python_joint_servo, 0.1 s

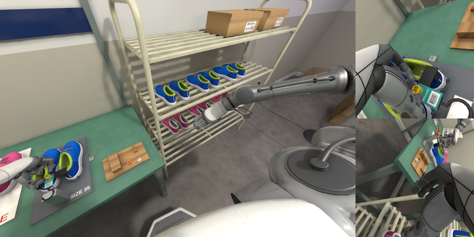R joints 64 102 -82 137 116 -26 -79, 464 -316 157, 44 8 -90, -16 99 1, 70, tips 12 8 134, 25 94 136, 6 94 136, -11 94 131. L joints 33 101 -66 132 47 -24 43, 488 403 110, -1 0 -100, -89 45 0, 13, tips 16 -30 122, 18 -72 124, 7 -47 80, -11 -43 71. Torso joints 723. Base. Camera 129 -30 624, 65 -26 -72, -38 -93 0
right.servo_j([1.121, 1.775, -1.431, 2.398, 2.019, -0.452, -1.382])
right.gripper.move(0.070)
right.move_thumb(0.012, 0.008, 0.134)
right.move_index(0.025, 0.094, 0.136)
right.move_middle(0.006, 0.094, 0.136)
right.move_ring(-0.011, 0.094, 0.131)
left.servo_j([0.583, 1.757, -1.160, 2.299, 0.812, -0.427, 0.744])
left.gripper.move(0.013)
left.move_thumb(0.016, -0.030, 0.122)
left.move_index(0.018, -0.072, 0.124)
left.move_middle(0.007, -0.047, 0.080)
left.move_ring(-0.011, -0.043, 0.071)
torso.move(0.723)
base.move(0.000, 0.000, 0.000)

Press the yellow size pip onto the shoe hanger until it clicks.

left.servo_j([0.654, 1.817, -1.171, 2.312, 1.009, -0.403, 0.573])
left.gripper.move(0.021)
left.move_thumb(0.015, -0.024, 0.122)
left.move_index(0.017, -0.077, 0.124)
left.move_middle(0.006, -0.047, 0.080)
